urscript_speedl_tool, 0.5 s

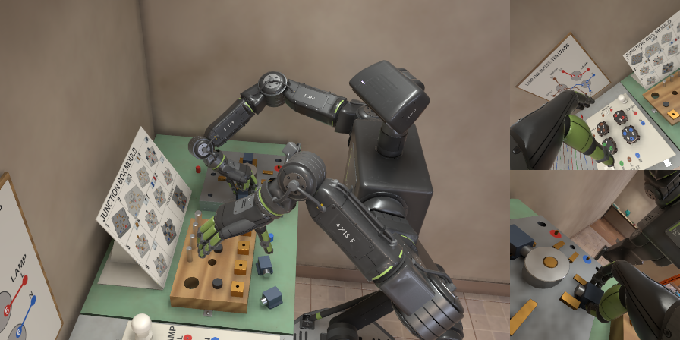R -7 1096 1232, 14 99 -1, 99 -14 -3, 28, tips 13 25 124, 23 68 125, 6 68 126, -10 42 56, -22 42 51. L -12 702 633, 0 100 0, 100 0 -10, 96, tips 15 12 123, 21 -106 124, 4 -106 125, -13 -107 122, -28 -104 102. Base. Camera 1173, 2 63 77, 100 -3 0

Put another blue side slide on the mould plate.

speedl(in_tool([0.009, -0.001, 0.000, 0.00, -0.01, 0.07]), a=5) # right
rq_move(219) # right
set_thumb([0.003, 0.000, 0.001]) # right
set_index([0.000, 0.000, 0.000]) # right
set_middle([0.000, 0.000, 0.000]) # right
set_ring([0.000, 0.000, 0.000]) # right
set_little([0.000, 0.000, 0.000]) # right
speedl(in_tool([0.000, 0.000, 0.000, 0.00, 0.00, 0.00]), a=5) # left
rq_move(0) # left
set_thumb([0.000, 0.000, 0.000]) # left
set_index([0.000, 0.000, 0.000]) # left
set_middle([0.000, 0.000, 0.000]) # left
set_ring([0.000, 0.000, 0.000]) # left
set_little([0.000, 0.000, 0.000]) # left
set_base([0.000, 0.000, 0.000])
